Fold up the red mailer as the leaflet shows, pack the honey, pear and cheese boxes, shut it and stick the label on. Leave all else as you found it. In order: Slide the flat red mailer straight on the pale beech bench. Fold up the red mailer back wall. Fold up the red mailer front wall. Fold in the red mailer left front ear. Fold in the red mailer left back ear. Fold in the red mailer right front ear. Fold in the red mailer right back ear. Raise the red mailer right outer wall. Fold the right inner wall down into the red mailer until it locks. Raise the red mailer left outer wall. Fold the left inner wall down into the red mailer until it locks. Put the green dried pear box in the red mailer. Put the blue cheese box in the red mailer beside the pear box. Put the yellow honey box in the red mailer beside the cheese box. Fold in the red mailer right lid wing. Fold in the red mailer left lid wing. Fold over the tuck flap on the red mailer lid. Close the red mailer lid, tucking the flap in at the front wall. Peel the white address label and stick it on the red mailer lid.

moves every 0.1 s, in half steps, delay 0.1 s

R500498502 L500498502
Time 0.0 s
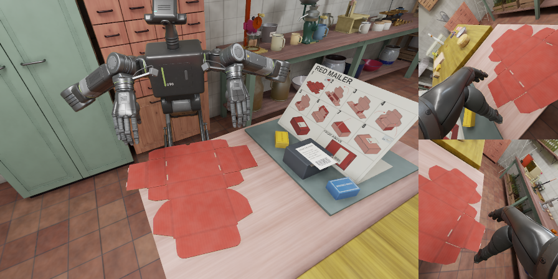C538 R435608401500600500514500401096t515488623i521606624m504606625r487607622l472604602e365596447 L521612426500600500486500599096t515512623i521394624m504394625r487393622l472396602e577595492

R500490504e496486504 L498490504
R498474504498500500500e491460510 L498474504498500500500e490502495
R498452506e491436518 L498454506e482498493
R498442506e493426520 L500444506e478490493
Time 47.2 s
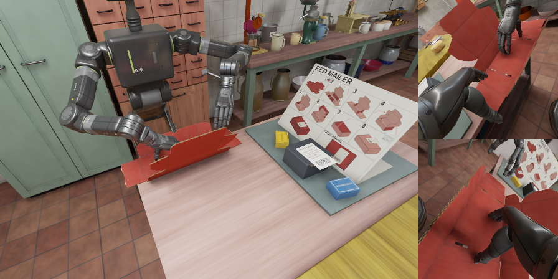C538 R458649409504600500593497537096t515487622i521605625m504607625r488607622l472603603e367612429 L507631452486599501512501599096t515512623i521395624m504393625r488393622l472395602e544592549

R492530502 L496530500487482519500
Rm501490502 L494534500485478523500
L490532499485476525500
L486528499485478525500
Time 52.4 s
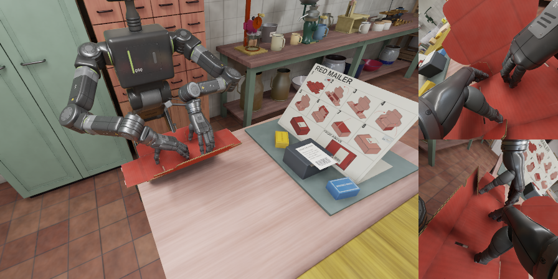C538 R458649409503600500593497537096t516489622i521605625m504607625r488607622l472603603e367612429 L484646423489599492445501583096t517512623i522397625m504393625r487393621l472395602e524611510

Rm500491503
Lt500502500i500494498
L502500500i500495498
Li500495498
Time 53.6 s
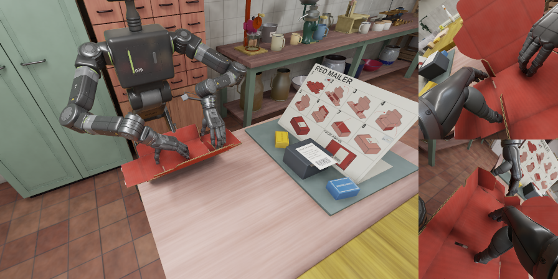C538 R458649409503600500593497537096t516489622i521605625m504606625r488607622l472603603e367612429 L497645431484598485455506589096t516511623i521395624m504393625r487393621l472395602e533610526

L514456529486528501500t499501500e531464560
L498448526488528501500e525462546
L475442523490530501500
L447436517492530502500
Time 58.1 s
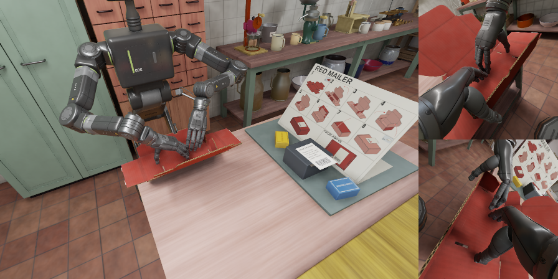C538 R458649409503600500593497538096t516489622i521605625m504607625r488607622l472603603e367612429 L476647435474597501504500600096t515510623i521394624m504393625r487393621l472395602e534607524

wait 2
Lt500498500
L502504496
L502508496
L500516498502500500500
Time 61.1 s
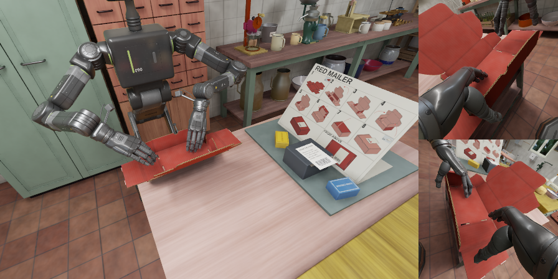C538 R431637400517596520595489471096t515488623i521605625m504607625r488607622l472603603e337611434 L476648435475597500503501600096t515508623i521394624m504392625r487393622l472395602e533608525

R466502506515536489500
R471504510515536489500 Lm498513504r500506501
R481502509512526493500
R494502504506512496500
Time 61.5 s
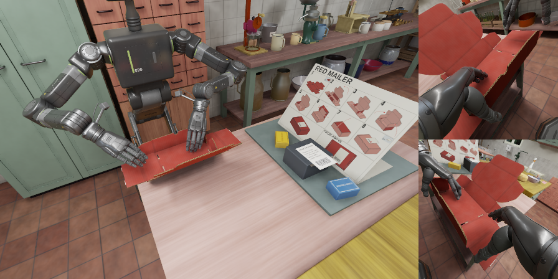C538 R424637402531592523583486447096t515488623i521605625m504607625r488607622l472603603e324610440 L476648435476597500503501600096t515508623i521394624m504392625r487395622l472395602e533608524

Lr500504501
Lm499514504r500503501
hold
Lm499515504
Lr499502501
R502502494
R504506492 Lr499501501
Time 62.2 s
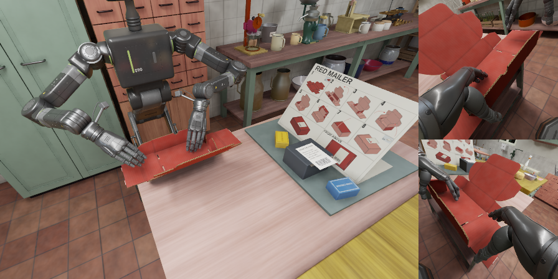C538 R424637402532592524582486445096t515488623i521605625m504607625r488607622l472603603e322610441 L476648435476597500503501600096t515508623i521394624m504392625r488395622l472395602e533608524

Lt501500500m499516504
hold
Lr499500500
Lm499517503
Lr499499500
Lt499500500
Lm499517503
Lm499518503r499498500
hold
R502502504502506498500 Lr499497499
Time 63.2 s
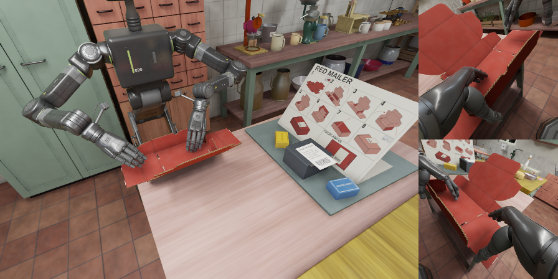C538 R424638402532592524582486445096t515488623i521605625m504607625r488607622l472603603e323610441 L476648435476597500503501600096t516508623i521394624m504392625r488395622l472395602e533608524

R501504524504516492500 L497544512m499519503
R502506540507526486500
R508508539507530482500 L497542512r499498500
R521510523505530480500 L497542514522502503500r501500500
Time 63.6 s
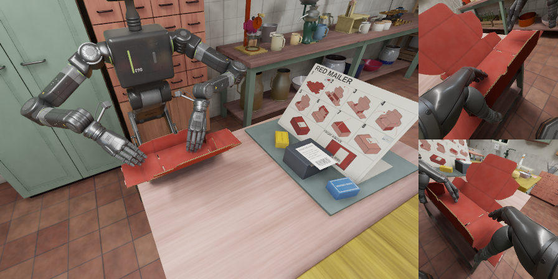C538 R424639406539589522575484436096t515488623i521605625m504607625r488607622l472603603e318610445 L476648435476597500503501600096t516509623i521394624m504393625r487392621l472395602e533608524

R544518507503524480500 Lr501501500
R555520487503518484500 Lm498519504
R548514461502514492500 L497542512
R539506446500510500500 Lm498520504
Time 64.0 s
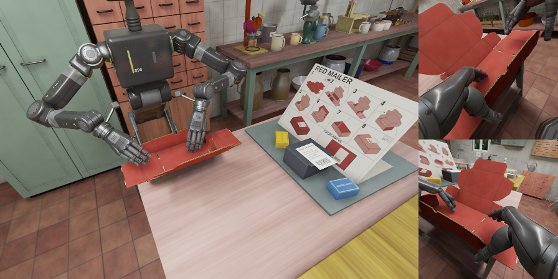C538 R432641408553583517561476424096t515488623i521605625m504607625r488607622l472603603e320618449 L476648435475597500503501600096t516508623i521394624m504392625r488393621l472395602e533608524

R543502446498510506500
R550504461493512514500
R555508479491514521500 Lt500503500
R558510497489516525500 Lt500504500
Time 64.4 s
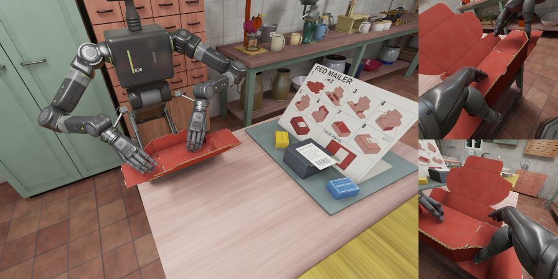C538 R440642399552585512555477420096t515486623i521605625m504607625r488607622l472603603e332622444 L476648435475597500503501600096t515508623i521394624m504393625r488393621l472395602e533608524

R560508509488516529500
R557508521492516530500t501502501 Lt500501500m499520504
R548508533496516528500
R520504531503512520500
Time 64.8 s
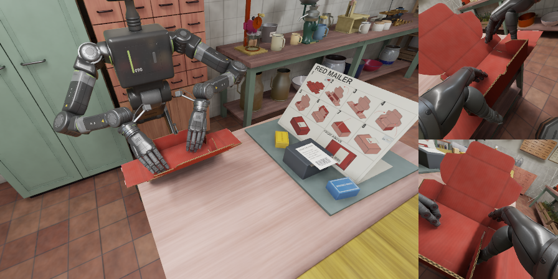C538 R451644400535594501551482416096t514487622i521605625m504607625r488607622l472603603e348626441 L476648435475597500503501600096t515513623i521394624m504393625r488393621l472395602e533608524

R465494508510498503500t502502501
R417490475519488487500 Lm498520505
R397494450523482483500t502499500e388460501 Lt499499500
R406500434525482487500t500498500 Lt499498500m497521504
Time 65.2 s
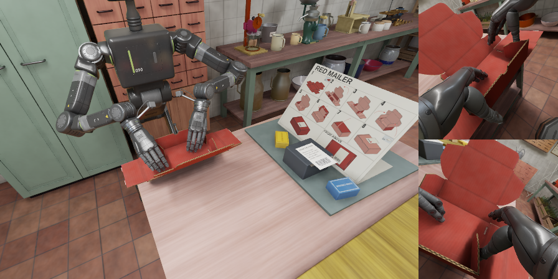C538 R446643402531595506551489414096t515490624i521605625m504607625r488607622l472603603e346625440 L476648435475597500503501600096t516512623i521394624m505393625r488393621l472395602e533608524

R423504415525484489500
R448514403523484489500 Lt500498500
R480534399521482489500 Lt500498501
R513546419515480489500 L497544514t500497501
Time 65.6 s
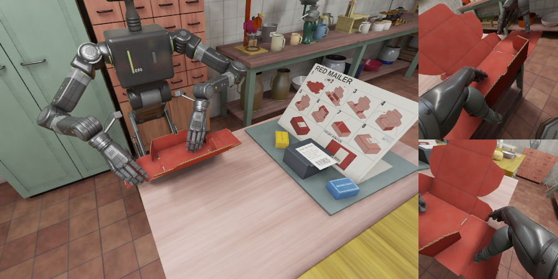C538 R430644387537589525560498420096t515488623i521605625m504607625r488607622l472603603e335617438 L476648435475597500503501600096t515510623i521394624m504393626r488393621l472395602e533608524

R538538460508486492500
R548524499504492496500
R548522533
R541520552506496502500 Lm500520503
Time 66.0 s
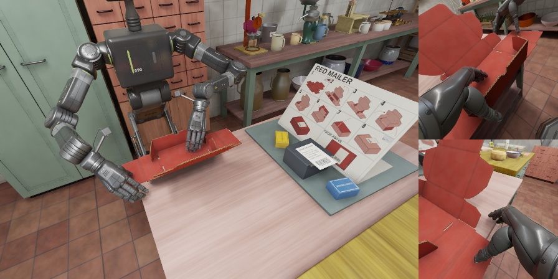C538 R432648376541585533566497425096t515488623i521605625m504607625r486600623l472603603e345617435 L475648435476597500503501600096t515508624i521394624m502394625r488393621l472395602e533608524

R526510570r503506499
R508494571508500504500r502500500 Lt501500499m501520503
R498480570504506506500r500497501
R506478564497512510500r500498501
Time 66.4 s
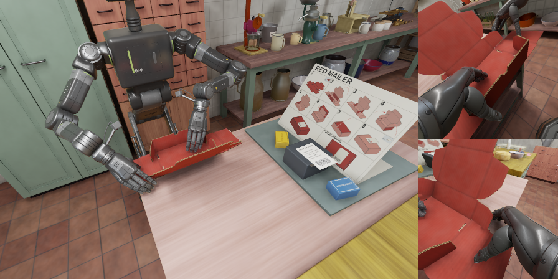C538 R437647386540585533565498424096t515488623i521605624m504607625r488609621l472603603e342620437 L476648435475597500503501600096t516507624i521394624m505394625r488393621l472395602e533608524

R523488551491514516500
R538496540487516521500
R550502533485518525500r500499500 Lt499500500
R558502529485518525500
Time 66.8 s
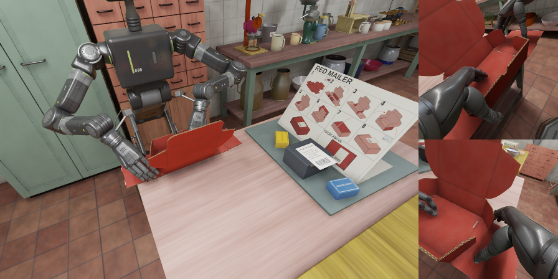C538 R440645397535590524557500418096t515488623i521605624m504607625r488608621l472603603e340620438 L476648435475597500503501600096t516508623i521394624m504394625r488393621l472395602e533608524

R562504532487520525500
R562504536489520521500i502502499
R564504540491516520500i503502500
R562504540493510516500i507501501
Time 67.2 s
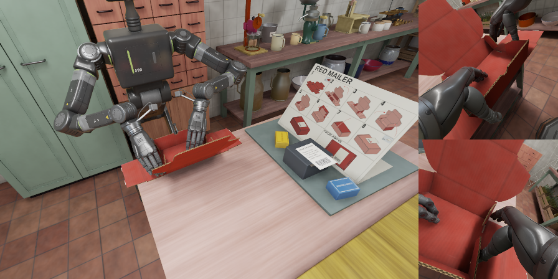C538 R448645401522597510543500409096t514488623i513607623m503607625r488607621l472603603e354622436 L476648435476597500503501600096t516508623i521394624m504394625r488393621l472395602e533608524

R552504531495504512500t503499500i508501500 Lm500518504
R529504514497502510500t503499500i506500500
R512502505t503498500i505500500
Ri501502500
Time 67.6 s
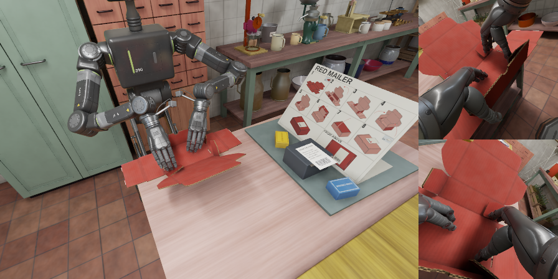C538 R458646407514599505537500407096t515488623i522604625m503606625r488607621l472603603e367623435 L476648435475597500503501600096t516508623i521394624m505393625r488393621l472395602e533608524

Ri498503499m501500500
hold
Ri498502500 Lm498520503
Rt500499500i498501500
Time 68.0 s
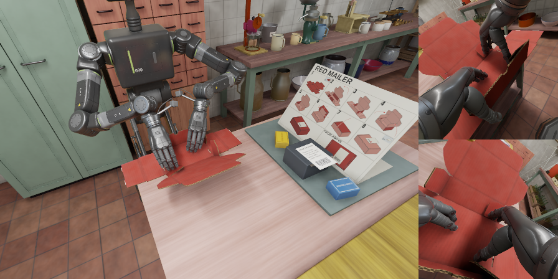C538 R458646408513599505538500407096t517488623i522606624m504606625r488607621l472603603e368622435 L476648435475597500503501600096t516508623i521394624m505393625r488393621l472395602e533608524

R498500498 Lm497520503
Rt499499500
R498502498
Rt498498499i500501500
hold
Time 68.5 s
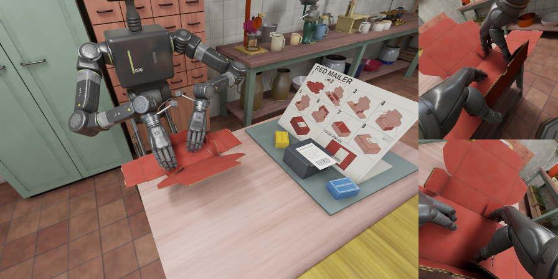C538 R458646408513599505538500407096t516488623i520606624m504606625r488607621l472603603e367622435 L476648435475597500503501600096t516508623i521394624m504393625r488393621l472395602e533608524

hold
Ri501500500
R480500491500496496500e470496496 Lt499500500
R437500474499488490500e414494499
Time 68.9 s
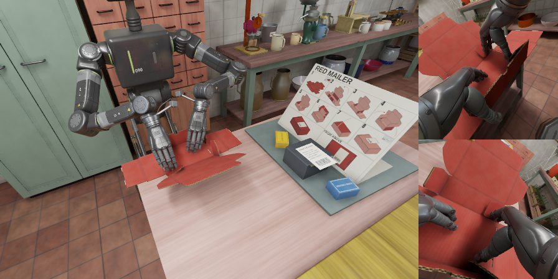C538 R458646408513599505538500407096t515487623i521605624m504606625r488607621l472603603e367622435 L476648435475597500503501600096t516508623i521394624m504393625r488393621l472395602e533608524

R410496465497482486500t500500499e377490507 Lt499500501
R415486473495476484500i500502499
R441472489495472484500t500501500
R456462497493470486500t500500501 Lt500499500
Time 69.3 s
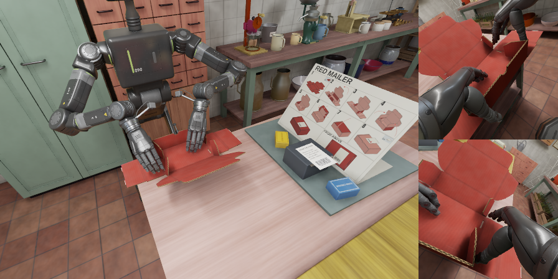C538 R443644403522597505550493414096t515488622i521604625m504606625r488607621l472603603e348620436 L476648435475597500503501600096t515509623i521394624m504394625r488393621l472395602e533608524

R462462502499478486500i500503499
R456478503513496487500i500503499 Lm498520504
R450494503525512489500
R444504505529520490500
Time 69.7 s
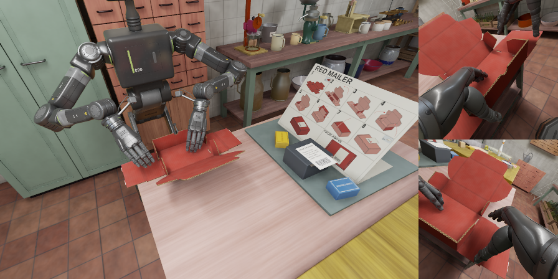C538 R434638403531595510557490418096t515487623i521604625m504606625r488607621l472603603e333616439 L476648435475597500503501600096t515508623i521394624m503394625r488393621l472395602e533608524

R442506507531520490500 Lm499520504
R437508510531520490500 Lt501500500
R433510512531520490500 Lm499520504
R427514514531520490500
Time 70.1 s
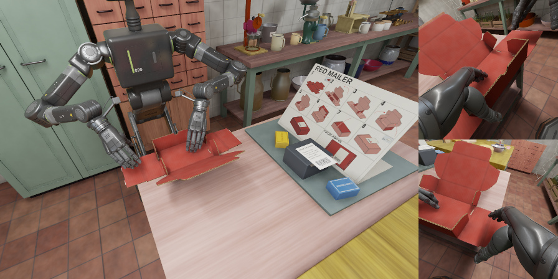C538 R422639406540588524544504411096t515487623i521604625m504606625r488607621l472603603e321613444 L476648435475597500503501600096t516508623i521394624m504393625r488393621l472395602e533608524

R425516516529518488500
R421520517529518490500
R415524519531518490500
R411528523531520490500e427396544
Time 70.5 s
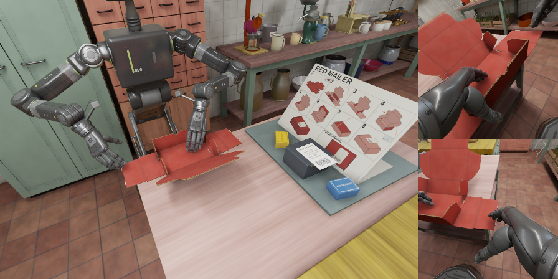C538 R406642410551579535533520408096t515487623i521604625m504606625r488607621l472603603e306604453 L476648435475597500503501600096t516508623i521394624m504393625r488393621l472395602e533608524

R425526518525516491500e446396531
R459514510
R492504500504502498500
Lt499499500
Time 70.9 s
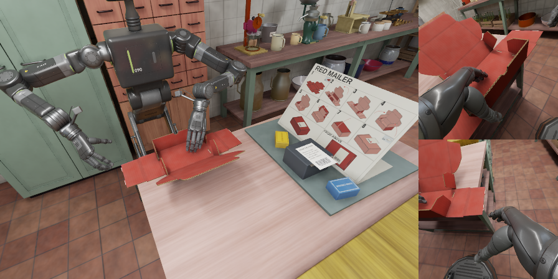C538 R393645414558571540526530408096t515487623i521604625m504606625r488607621l472603603e295587459 L476648435475597500503501600096t516508623i521394624m503393625r488393621l472395602e533608524

Lm499521504
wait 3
R506498498 Lm500521503
hold
hold
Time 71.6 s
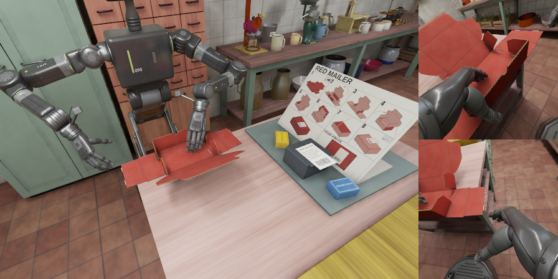C538 R394645414558571540526531409096t515487623i521604625m504606625r488607621l472603603e295587459 L476648435475597500503501600096t516508623i521394624m504393625r488393621l472395602e533608524

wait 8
Lm499520504
hold
hold
hold
hold
Lm498521503
hold
